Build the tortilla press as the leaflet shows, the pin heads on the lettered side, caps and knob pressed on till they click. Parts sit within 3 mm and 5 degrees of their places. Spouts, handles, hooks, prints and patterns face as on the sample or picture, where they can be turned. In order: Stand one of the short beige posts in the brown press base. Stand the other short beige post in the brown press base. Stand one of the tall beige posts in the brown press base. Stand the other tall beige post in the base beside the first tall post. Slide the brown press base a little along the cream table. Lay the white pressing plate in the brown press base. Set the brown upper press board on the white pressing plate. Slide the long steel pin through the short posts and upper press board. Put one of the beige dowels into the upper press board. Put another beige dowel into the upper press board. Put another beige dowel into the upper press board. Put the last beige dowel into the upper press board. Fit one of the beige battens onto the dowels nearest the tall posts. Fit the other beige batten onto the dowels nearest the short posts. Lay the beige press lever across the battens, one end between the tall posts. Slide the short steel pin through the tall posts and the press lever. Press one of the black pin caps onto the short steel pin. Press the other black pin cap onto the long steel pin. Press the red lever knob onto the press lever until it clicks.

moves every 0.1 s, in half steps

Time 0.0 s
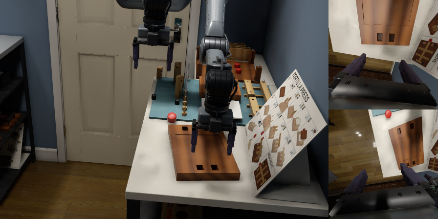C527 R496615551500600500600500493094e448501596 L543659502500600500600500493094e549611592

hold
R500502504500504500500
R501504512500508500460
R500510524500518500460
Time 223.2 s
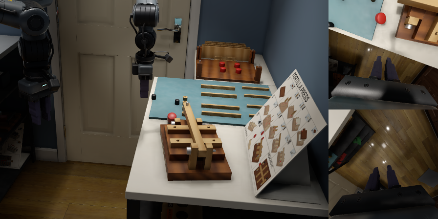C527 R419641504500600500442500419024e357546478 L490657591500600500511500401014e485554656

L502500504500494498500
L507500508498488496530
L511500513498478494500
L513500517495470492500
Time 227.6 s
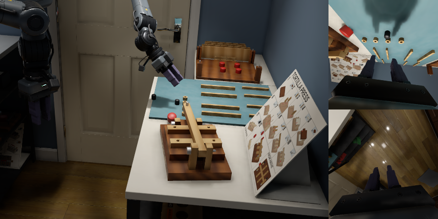C527 R419641504500600500442500419024e356546478 L524663637567570477533500594044e468571722

L500518502
L500506500
hold
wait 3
L500500498
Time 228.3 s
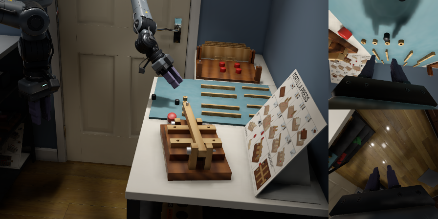C527 R419641504500600500442500419024e356546478 L524664637567570477533500594044e468573721

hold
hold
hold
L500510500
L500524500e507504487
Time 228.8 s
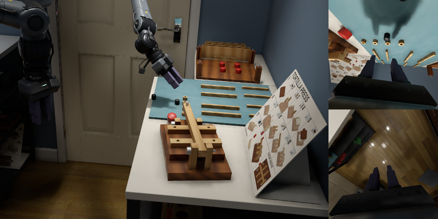C527 R419641505500600500442500419024e356546478 L524665637567570477533500594044e469573721

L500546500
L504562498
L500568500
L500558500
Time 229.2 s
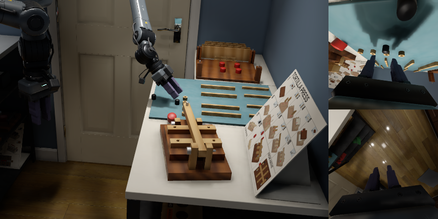C527 R419641504500600500442500419024e356546478 L525677637567570477533500594044e470579715

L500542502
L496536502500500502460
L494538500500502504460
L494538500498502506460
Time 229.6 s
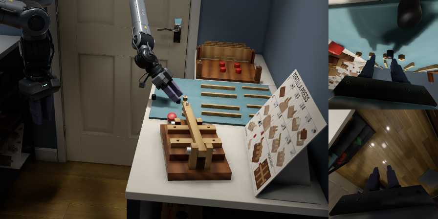C527 R420641505500600500442500419024e357545478 L526679637569569478532498595044e470581714

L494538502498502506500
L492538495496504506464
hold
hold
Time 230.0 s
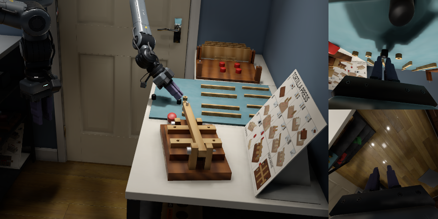C527 R420642505500600500442501419024e357546478 L527679639570568479531497595012e470581714

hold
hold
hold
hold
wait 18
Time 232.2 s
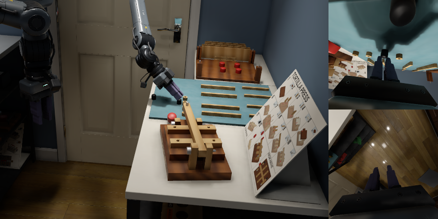C527 R420641505500600501442501419024e356546478 L527679639570568478531498595011e470581714

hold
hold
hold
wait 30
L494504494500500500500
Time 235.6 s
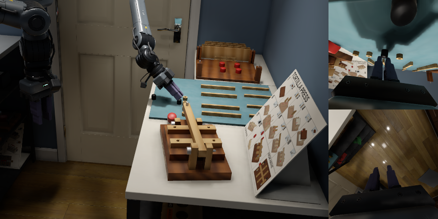C527 R420641505500600500442501419024e356546478 L527679638570568478531498595008e470581714

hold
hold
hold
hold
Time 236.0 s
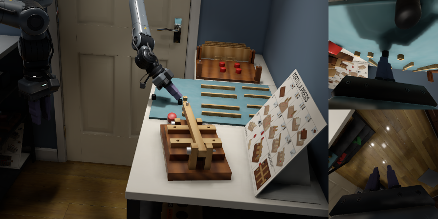C527 R419641504500600500442500419024e356546478 L526679637570568478531498595000e470581714

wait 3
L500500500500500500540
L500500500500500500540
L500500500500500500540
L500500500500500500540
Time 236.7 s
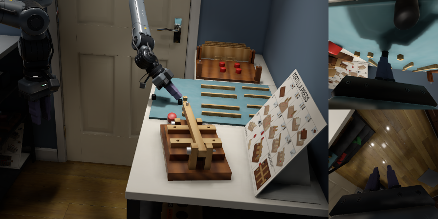C527 R419641504500600500442500419024e356546478 L526679638570568478532498595000e470581714

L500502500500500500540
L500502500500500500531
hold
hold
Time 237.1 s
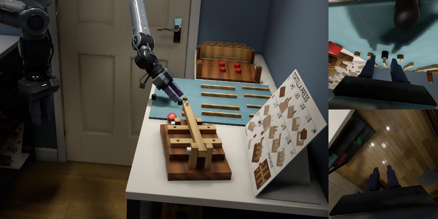C527 R419641504500600500442500419024e356546478 L526680638570568478532498595044e470581714

L498502500500500502500
L494504496499502508500
L492500495499504508500
L494472496
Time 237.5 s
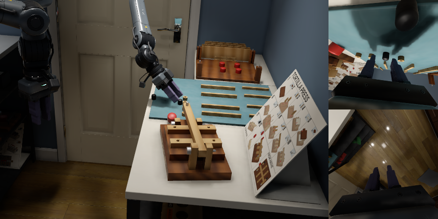C527 R419641504500600500442500419024e356546478 L525680637567570477533500595044e470580715

L498442498
L502422500e496460528
L500420500e496460526
L500444502
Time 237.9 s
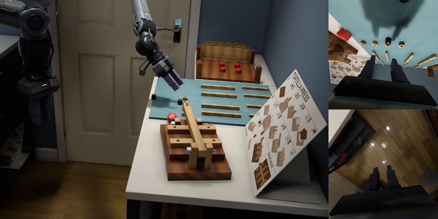C527 R419641504500600500442500419024e356546478 L525664637567570476533500594044e469573721

L500476500
L500506498
L500522500
hold
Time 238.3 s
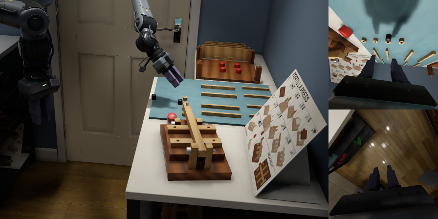C527 R419641504500600500442500419024e356546478 L525663637567571476533500594044e468573721

L500504500
hold
hold
hold
L500502500
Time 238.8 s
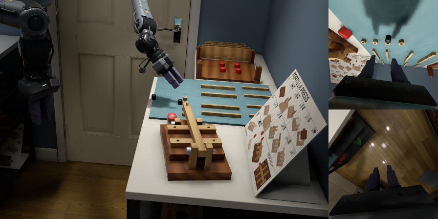C527 R419641504500600500442500419024e356546478 L525664637567571476533500594044e468573721

L502512500
L506526500
L510546501
L514564505
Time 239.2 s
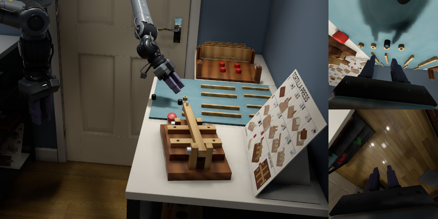C527 R419641504500600500442500419024e356546478 L527672637567571477533500594044e469576719

L512566503e508530469
L506558502e510522469
L504542500e504520478
L500528500e501516486
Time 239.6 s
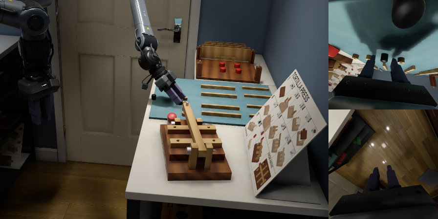C527 R419641504500600500442500419024e356546478 L528682637567571476533500594044e470581713

L498516500
hold
L500500502
L500500502500500500460
L500500500500500500460
L500500500500500500460
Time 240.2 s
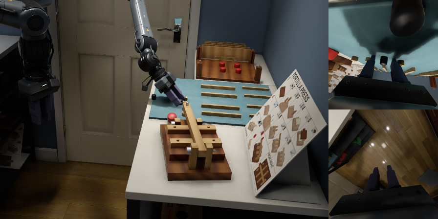C527 R419641504500600500442500419024e356546478 L528684638567571476533500594044e470582712

hold
hold
L500500500500500500463
hold
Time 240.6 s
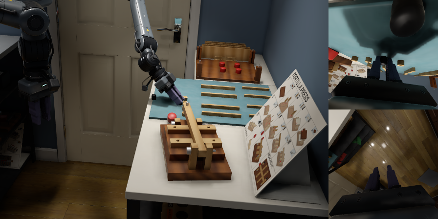C527 R419641504500600500442500419024e356546478 L528684638567571476533500594019e470582712

hold
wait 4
L500484500
L500462500
L502434502
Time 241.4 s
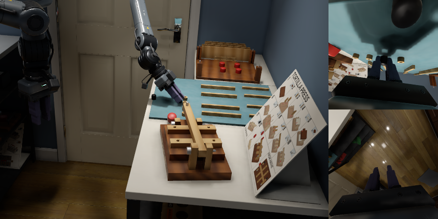C527 R419641504500600500442500419024e356545478 L528680638567571476533500594019e470580714

L502412500
L500400500e493452537
L500396500e494448532
L500398500
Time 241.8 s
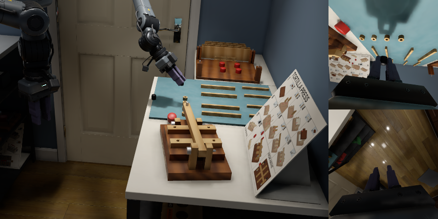C527 R419641504500600500442500419024e356546478 L528659638567570476533500594019e468570722

L500404500
L502426500
L502452500
L500478498
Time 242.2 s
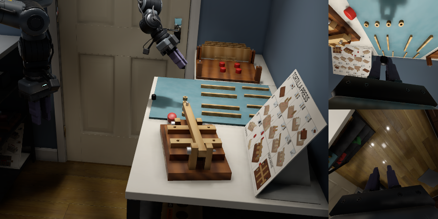C527 R419641504500600500442500419024e356546478 L528643638567571476533500594019e467564726

hold
hold
hold
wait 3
L498502500
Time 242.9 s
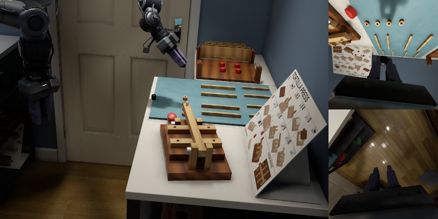C527 R419641504500600500442500419024e356546478 L528642637567571476533500594019e467564726

hold
hold
hold
B501502498
B505507492
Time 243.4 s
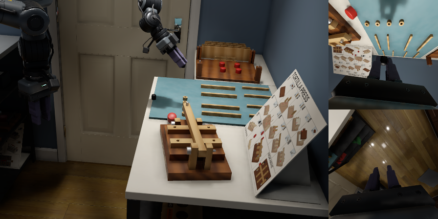C527 R419641504500600500442500419024e356546478 L528642637567571476533500594019e467564726

B510515482
B516523473
B521530464
B526535457
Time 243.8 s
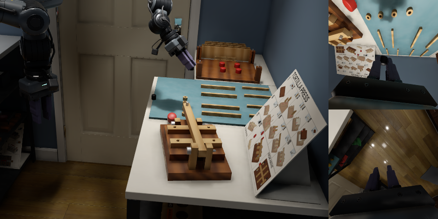C527 R419641506500600500435500424024e355546485 L539642630565571471541500591019e485564723

B530541450
B533545444
B536549439
B538552436
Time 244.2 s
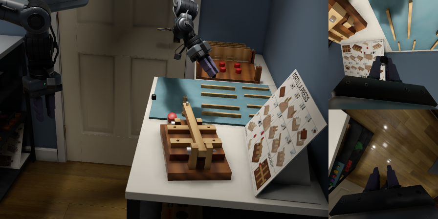C527 R421641509500600500423500436024e354546499 L559642611559571461556500583019e522564712

B540553435
B541554434
B540553433
B539552435
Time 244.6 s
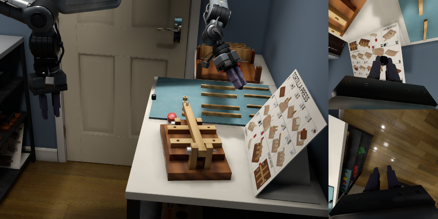C527 R424641513500600500412500453024e356546517 L581642584550571449571500570019e565564691

B537549439
B534546444
L500500500 B530542449
B526536455
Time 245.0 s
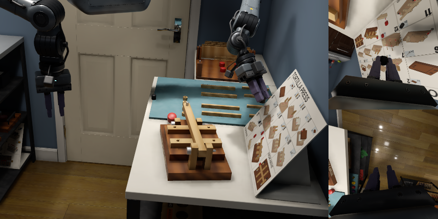C527 R427641515500600500405500467024e361546531 L592642561541571442582500558019e597564665

B522530463
B517524471
B511517480
B506509489
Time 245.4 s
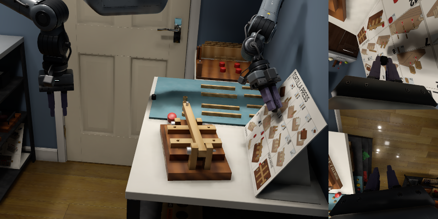C527 R429641516500600500402500478024e364546539 L599642543534571438588500548019e612564650

hold
hold
hold
hold
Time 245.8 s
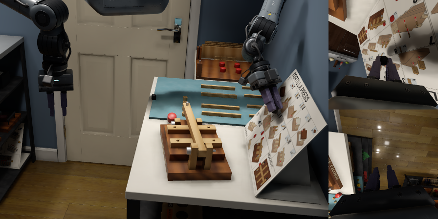C527 R429641516500600500402500479024e365546539 L599642542534571438588500548019e613564649

hold
L498500498502504498500
L496502498506510494500
L494504496511518491500
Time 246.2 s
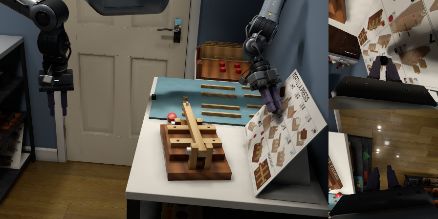C527 R429641516500600500402500479024e365546539 L598642542533571438590496543019e613564649

L492506495515526487500
L491506493517530485500
L489506493517530485500
L489504493515530487500
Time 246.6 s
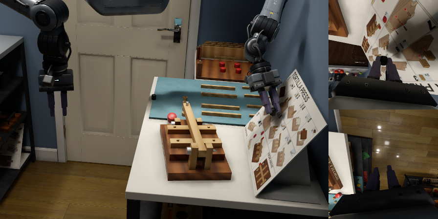C527 R429641516500600500402500479024e365546539 L596643540527576440596482520019e613563646

L489506493515530487500
L489506493513530487500
L489504493513532487500
L492506495513532485500
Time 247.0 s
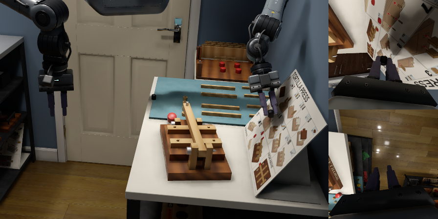C527 R429641516500600500402500479024e365546539 L594645539521579443595471494019e612563643

L489506493513532485500e501492484
L487504493511532487500e499490484
L491504493511532487500e501488486
L492506495511534487500e499494488
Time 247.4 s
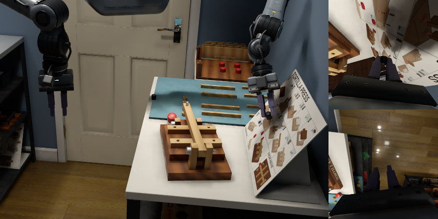C527 R429641516500600500402500479024e365546539 L592646537515582445587463468019e612561639

L489506493511534489500e499498488
L489504493509534489500e497496486
L489504493509534487500e499494486
L489504493507534487500e497494484
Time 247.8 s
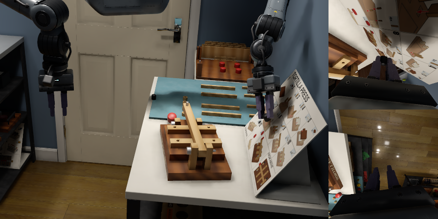C527 R429641516500600500402500479024e365546539 L589647536509585448571458444019e612560636

L490506495507534489500
L490506495507534489500
L489506493507534489500
L489506493505534490500
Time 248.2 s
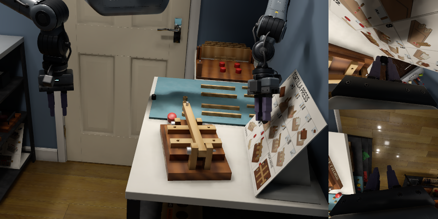C527 R429641516500600500402500479024e365546539 L587648534503587451550457425019e611559633

L490504495505536490500
L490504495505536492500
L489504491503536492500
L489504493503536492500
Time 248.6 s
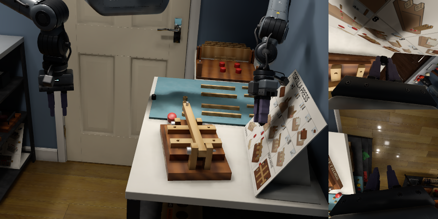C527 R429641516500600500402500479024e365546539 L585649533497589454528457414019e610559630

L492504495503534490500
L489504493501536492500e495492482
L489506493501536492500e495492482
L491504493499536492500e495494482
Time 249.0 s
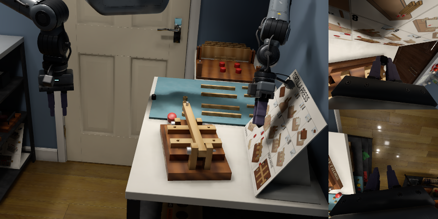C527 R429641516500600500402500479024e365545539 L582650531490590458497457410019e609557626

L490504495499536492500
L490504495500536494500
L490506495500536494500
L489504493498536494500
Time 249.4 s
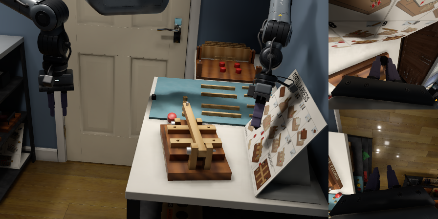C527 R429641516500600500402500479024e365545539 L580651530484591461473458414019e608557623

L489504493498536494500
L489504493498536494500
L489504493496536494500
L490504495496536494500
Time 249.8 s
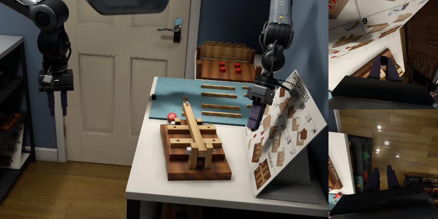C527 R429641516500600500402500479024e365545539 L578652528477590464445458428019e607556620

L492504495496536494500
L489504493494536494500e493490480
L489504493494534496500
L494500496498520498500
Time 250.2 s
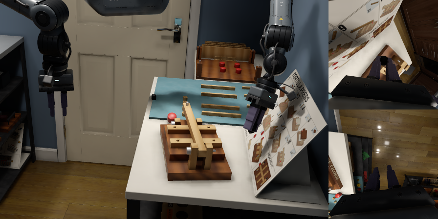C527 R429641516500600500402500479024e365546539 L575653527471590468427457447019e605555616

L498500500500506500500
hold
hold
L496502496496516498500
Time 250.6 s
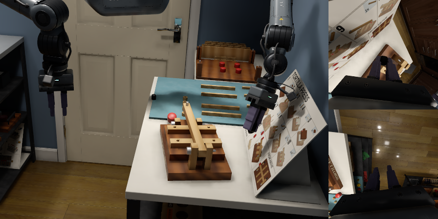C527 R429641516500600500402500479024e365546539 L575653527470590468427457447019e605554615

R502500500 L491504493494532496500
R510502499500506500500 L489504493492536497500
R522504498500512500476 L489502493492536497500
R542506499500522500500 L492504495492534497500
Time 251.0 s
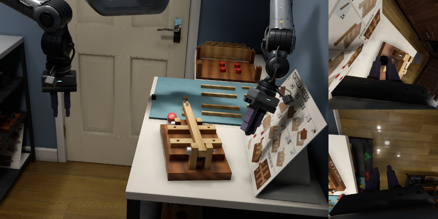C527 R431642516500600500401500483024e367546537 L573654526465589472415457470019e603554612

R558510498500530500500 L489502493490534499500
R566512497500534500500 L489502493488536499500
R568510499500536500500 L491504493488536499500
R568510499500536500500 L489504493488536499500
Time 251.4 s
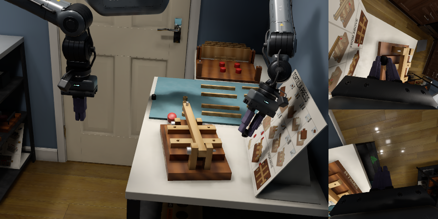C527 R447644516500600500401500512000e379547530 L571655524458587475410457502019e601554608

R568512497500536500500e562504473 L490504495488534499500
R568510497500536498500e567504479 L490504495488534499500
R568510497500534500500 L491504493488534501500
R566512499500536500500 L490504495486534501500
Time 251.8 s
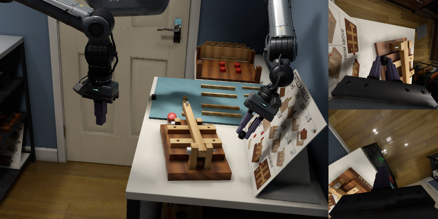C527 R462647515500600501408500538000e394549525 L568656522452585479414458530019e598555604

R568510497500536500500 L489500493484534501500
R568512497500536500500 L490504495486534501500
R568512497500536500500 L489504493484534501500
R568510497498534500500 L490504495484532501500
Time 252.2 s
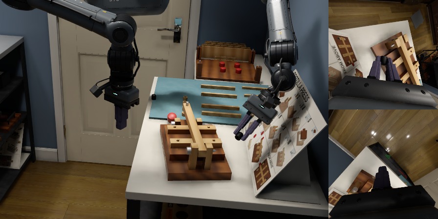C527 R477649514500600501422499563000e408553523 L566657521446582482426463556019e595555600

R568510499498534500500 L492502495484532501500e487512489
R568510497500536498500 L491504493482532503500e487516487
R568512497500536498500 L489504493482532503500e487516485
R566512499500536500500e573502507 L490504495482532503500
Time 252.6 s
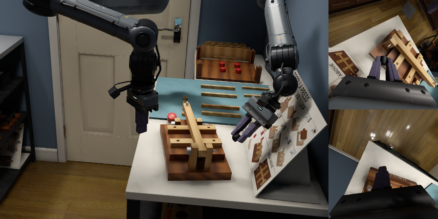C527 R492652514500600500442500581000e423556523 L564657520440579486443471577019e592558597

R566510499500536500500e571494511 L489504493482532503500
R568510495500534500500 L491504493480530503500
R566512497500534500500 L489502493480530503500
R568512499500536500500e572508523 L492504495480530503500
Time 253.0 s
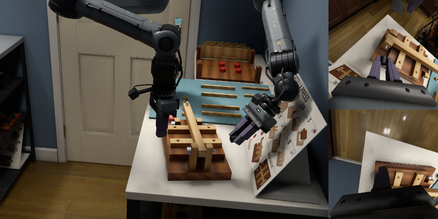C527 R505654514500600501463499593000e439558526 L562658518436576489462481590019e589560594

R568512497498536500500e574500529 L489504493478530504500
R562518498498532500500 L490504495478530506500
R554530498500528500500 L488506495478528506500
R532544500500518500500 L479524493484522503500
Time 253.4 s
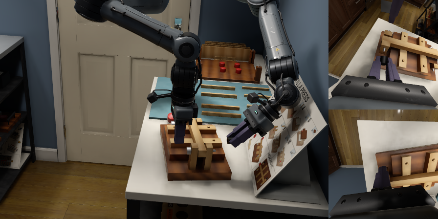C527 R520660513500600501489499599000e455561533 L559659517431572492486497599019e585564591

R514550501 L473540494490514503500
R500546498498502498500 L472542496494506502500
R500534500 L482532497
R500518498500500500500 L492516499
